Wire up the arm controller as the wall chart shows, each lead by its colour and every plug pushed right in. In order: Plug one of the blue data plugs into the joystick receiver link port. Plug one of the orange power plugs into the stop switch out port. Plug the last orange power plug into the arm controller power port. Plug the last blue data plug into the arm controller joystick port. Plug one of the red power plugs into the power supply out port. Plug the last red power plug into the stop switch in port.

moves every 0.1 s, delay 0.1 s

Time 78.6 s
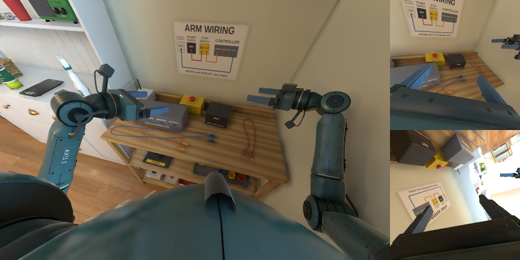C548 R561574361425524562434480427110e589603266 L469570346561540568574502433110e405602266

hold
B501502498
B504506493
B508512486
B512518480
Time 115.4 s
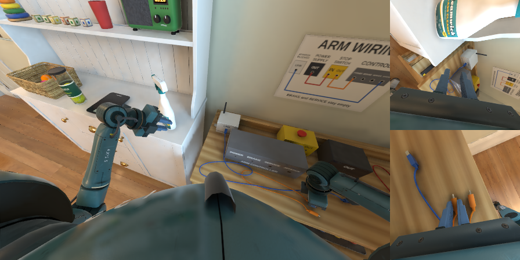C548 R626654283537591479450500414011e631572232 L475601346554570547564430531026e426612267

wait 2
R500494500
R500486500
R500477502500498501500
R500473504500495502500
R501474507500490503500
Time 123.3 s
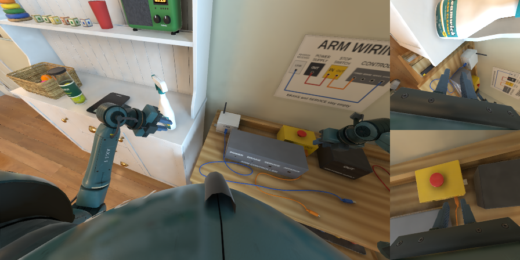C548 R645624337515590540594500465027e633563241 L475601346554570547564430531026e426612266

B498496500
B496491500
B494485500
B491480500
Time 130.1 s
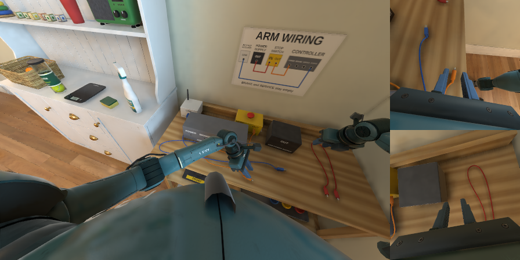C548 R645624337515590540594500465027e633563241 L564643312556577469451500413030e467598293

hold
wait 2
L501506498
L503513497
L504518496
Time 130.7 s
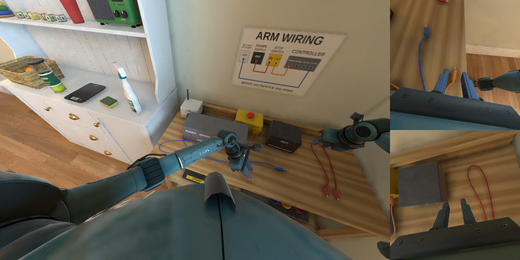C548 R645624337515590540594500465027e633563241 L564644311556577469451500413030e468598293

L504519497500499500500
L502517498
L501513499
L500509500e504502495
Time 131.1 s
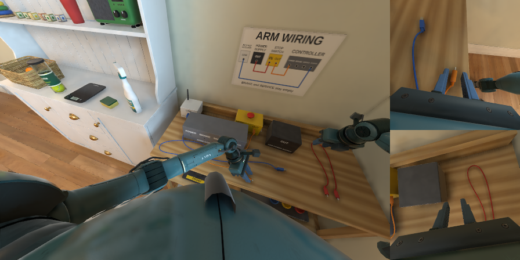C548 R645624337515590540594500465027e633563241 L565652310556577469452500412030e470599291

L500506501
hold
L500501500
hold
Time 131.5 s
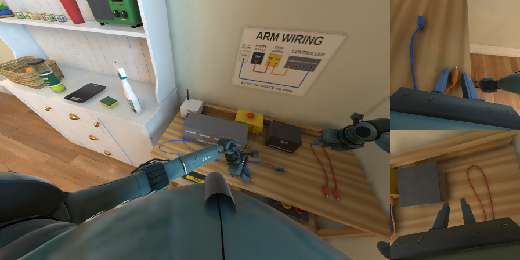C548 R645624337515590540594500465027e633563241 L565654311556577469452500412030e471599289

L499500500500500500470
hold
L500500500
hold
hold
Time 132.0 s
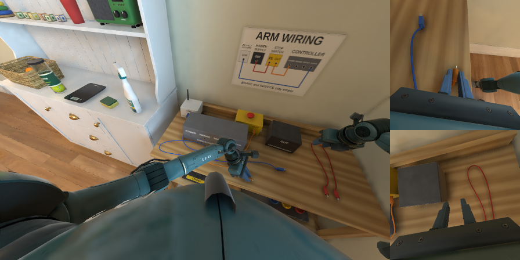C548 R645624337515590540594500465027e633563241 L565654311556577469452500412013e471599290

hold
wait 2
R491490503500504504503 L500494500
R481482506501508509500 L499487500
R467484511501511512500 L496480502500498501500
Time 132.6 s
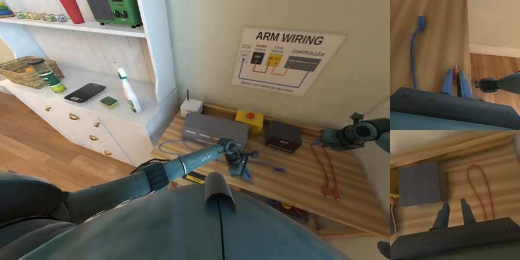C548 R644623337514591539593501463028e633563241 L565653310556577469452500412012e471599290

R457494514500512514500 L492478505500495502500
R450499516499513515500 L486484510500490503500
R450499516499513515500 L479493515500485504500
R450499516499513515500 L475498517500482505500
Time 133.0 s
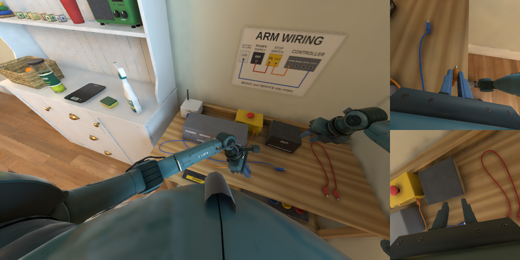C548 R627619342503592538583519448030e631567247 L562645313556578474459499409013e465600292

R450500516499513515500 L474499518500482506500
R450500517499513515500 L474499518500482506500e481506496
R451500517498513515500 L474499518500482506500
R451499516497513515500 L474499518500482505500
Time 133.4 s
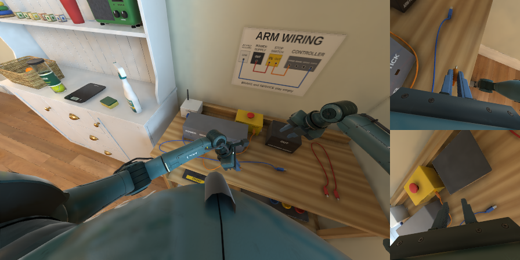C548 R606619349491592538566534433030e625574255 L551644320555583489484497401012e455603291

R451499516497513514500e482511523 L474499518500482504500
R450499516496513514500e480510523 L474499518501481503500
R451499516495513514500e478511523 L474499518501481503500
R450499516495513515500e475512523 L473498519501481502500
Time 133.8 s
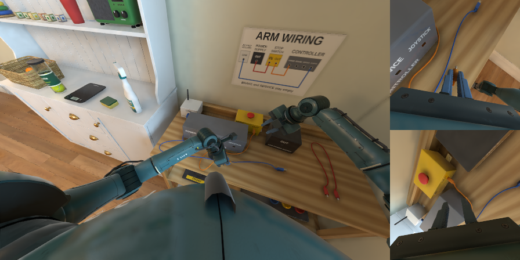C548 R586618356479591536544542420030e617579265 L540644328551586503511497401012e448605289

R450499516495513515500e474511521 L473498518501481501500
R450498516495513514500e473509521 L473498518502481501500
R450498516494513514500 L474498518502481501500
R451500516493512514500 L474498518502481501500
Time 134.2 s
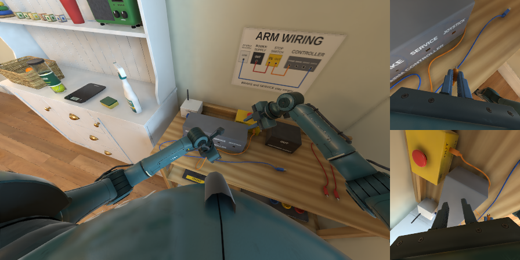C548 R565618363467588535519542411030e607583275 L529643335546587518538500407012e441606286

R451499516493512514500 L473499518502481500500
R451499516492512514500 L473498518503482499500
R450498516491512514500 L473497518503482498500
R450499516491511513500 L473497518503481497500
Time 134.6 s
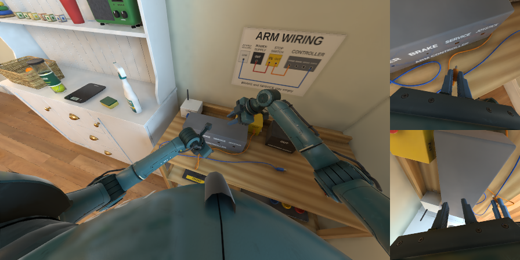C548 R544618370456584532494534406030e593586283 L518642343539586533561502421012e436608283

R451498516491511513500 L473498517504481497500
R451498516491511513500 L473498517504482497500e485499495
R452500516491511514500 L474497518504482496500e472486513
R457509514491511513500 L473497519504482496500e461471529
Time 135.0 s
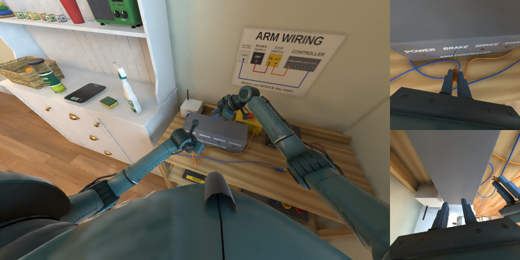C548 R524618377445578529474517405030e577585291 L507641350532582547580502440012e431609279

R467518511491510512500 L473499517504483496500e461461537
R481520506494507508500 L478503515503485497500e470458537
R493518503 L484508514502488497500e483462533
R499515501 L492511512e494474523
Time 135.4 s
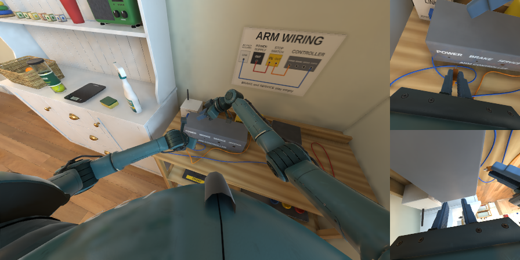C548 R509623382437572528460500408030e565583294 L497640357524577559592501461012e416594292

R500513500500500500500 L497511508e501487512
R500510500 L500507503e503496505
R500507500
R501504500
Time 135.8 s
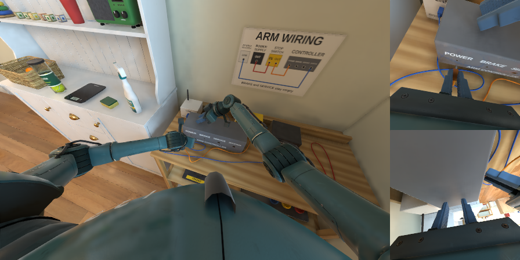C548 R509629382436572528459500409030e563583294 L494645361522577560594500466012e415588298

L500500500
L500500500500499500500
hold
L500500500
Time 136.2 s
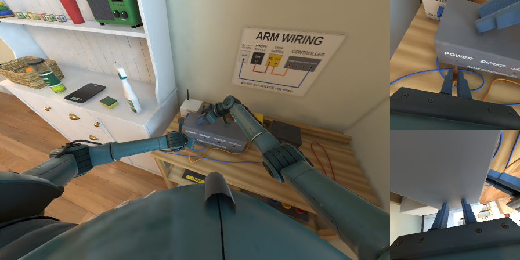C548 R509630382436572528459500409030e563584294 L495645361522577561594500467012e415588298

hold
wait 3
R500507500 L500499502
R499512499 L501499504
R499513499 L501498507
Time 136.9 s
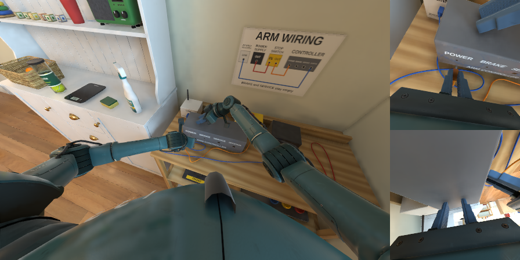C548 R509630382436572528459500409030e563584294 L494645361521577561594500467012e415588299

L501499509499499501500
R499513498 L502500509
R499513497 L503501508
R498513496 L502501508
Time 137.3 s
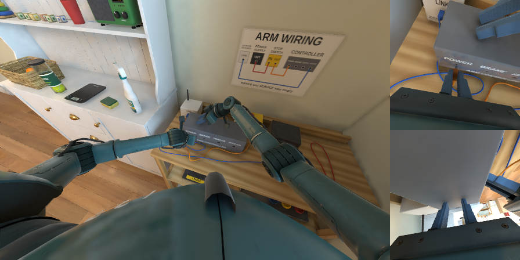C548 R509630383435571529459500409030e562584295 L495644364520577560595500468012e417587301

R498513495 L503500508
R497513494 L503500510
L503500512
L504500512
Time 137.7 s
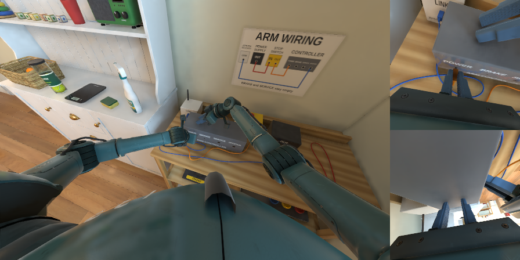C548 R509630382436570530459501409030e563585294 L496644366520578560595501468012e419587302

L504500512
hold
hold
hold
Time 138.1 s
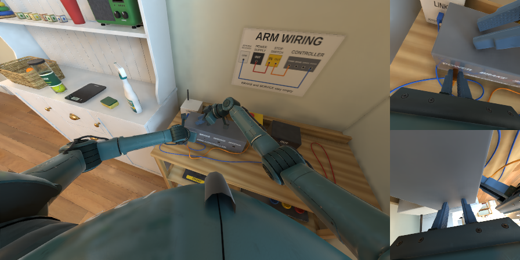C548 R508630381435570529459500409030e563585294 L496644368519578559595501468012e420587302

R503509501 L501500502
R504505503 L500499499
R503504503 L500499498
hold
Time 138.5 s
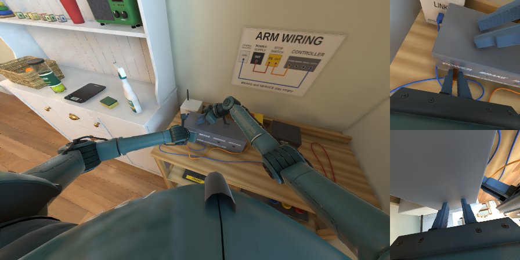C548 R509630381436571528459499409030e563584294 L496644367520577560595500468012e420587301

hold
hold
L500499498500500500515
hold
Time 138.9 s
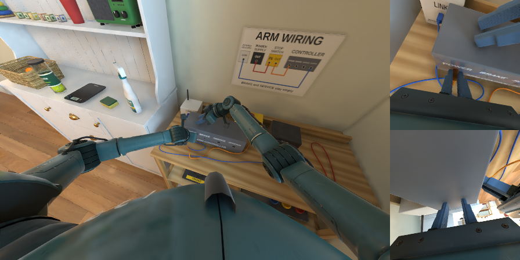C548 R509630382436571528459499409031e562584294 L496644367520577560595500468012e419587301

hold
hold
R501501500 L499499500
R501497500 L499494500
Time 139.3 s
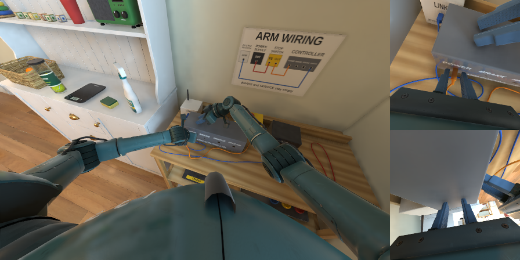C548 R509630382436571528459500409030e562584294 L496644367520577560595500468027e419587301

R501487499500500500500 L499485500
R500475499 L500476498
R505472495e516499499 L500468497e492486507
R514475491500499501500 L499462498
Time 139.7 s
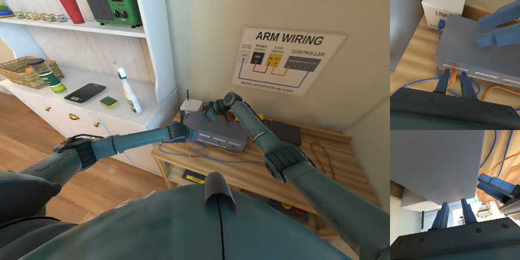C548 R509623381436571528459500409030e564584294 L496636366520577560595500468027e417585302

R526484484500498501500 L499466499
R537492478500497500500 L500475499
R544498475500497500500 L500485500
R546500474
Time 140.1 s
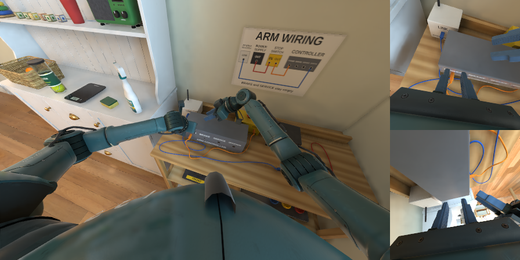C548 R521617374435571527461500408030e576587289 L496624366520577560595500468027e415580304

R547501473499497500500 L500499500
R547501472499497500500
R547501473500497500500
R547502473500497500500
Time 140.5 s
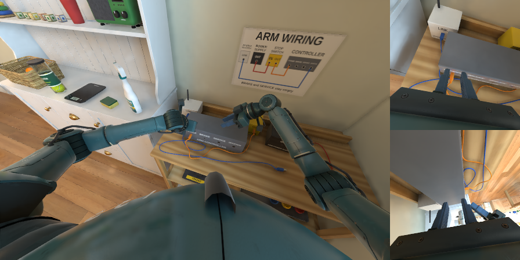C548 R541617363434571525465500407030e590592279 L495623365520577560595500468027e415579305

R547501474500497500500
R547501473499497500500e531497474
R547501473499497500500
R547501473499497500500
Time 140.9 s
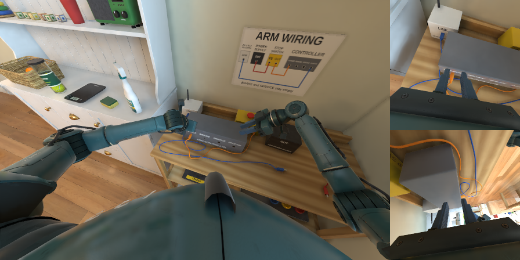C548 R560617351434572522468500405030e603593267 L496623365520577560595500468027e415579305

R547501473500497500500
R547501473500497500500
R547501473500497500500
R547501473
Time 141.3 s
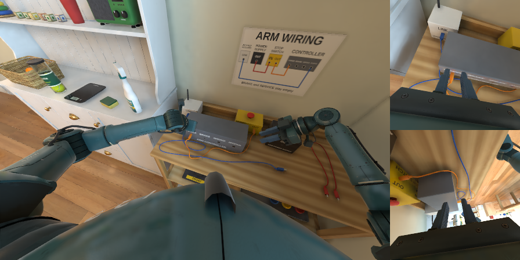C548 R580617340433571520472500404030e613590256 L496623366520577560595500468027e415579305

R545503474499498500500
R544506475499497499500
R541513477500497499500
R536521479500497500500
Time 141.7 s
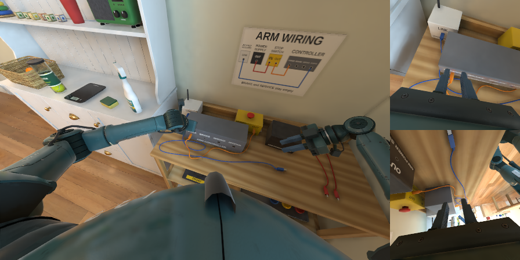C548 R599618329433572517475500403030e621586247 L496623366520577560595500468027e415579305

R530530482499497500500
R525538485499497500500
R520540488
R516535491500498499500
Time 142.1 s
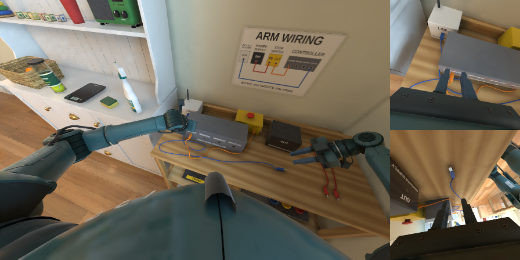C548 R611632321431571514479499402030e622585244 L495623365520577560595500468027e415579305

R512527494
R508518496
R504510498500500500500
hold
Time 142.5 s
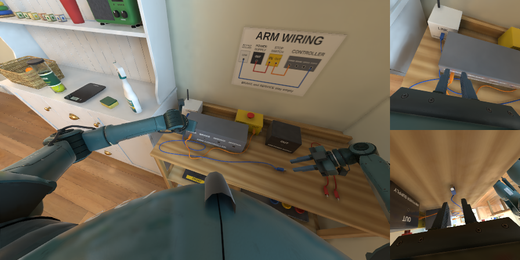C548 R615642319432572513481500402030e620587246 L495623365520577560595500468027e415579305

hold
hold
hold
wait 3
R497505500
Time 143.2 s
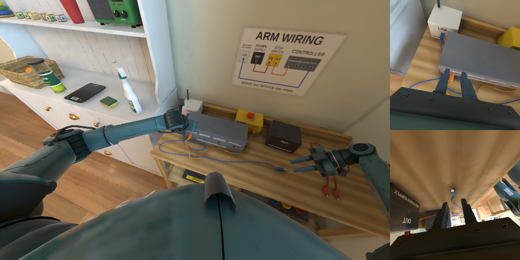C548 R615642319432572513481500402030e620587246 L496623365520577560595500468027e415579305

R493511501
R490517502500499500500
R491520503
R494519502
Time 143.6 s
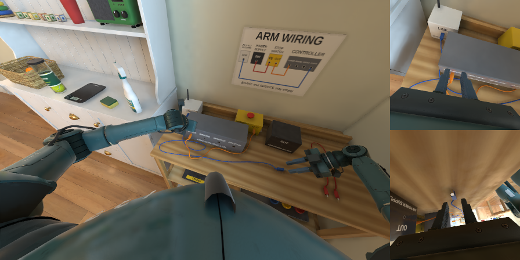C548 R612647319431572513481500402030e618589247 L496623365520577560595500468027e415579305

R497515501
R500510500
R501506500
R500503500
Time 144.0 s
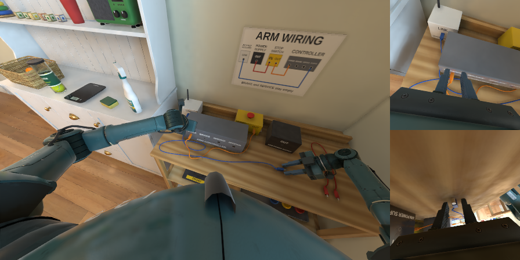C548 R612653320431572513481500402030e616591249 L496623365520577560595500468027e415579305

hold
hold
hold
R500500500500500500470
hold
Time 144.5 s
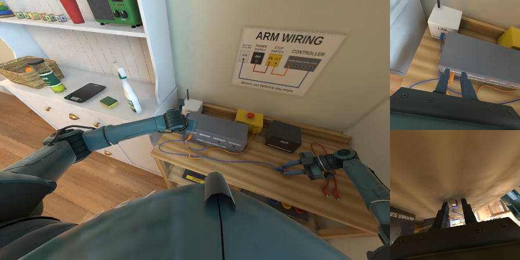C548 R611653320432572513481500402030e615591250 L496623365520577560595500468027e415579305

hold
hold
hold
hold
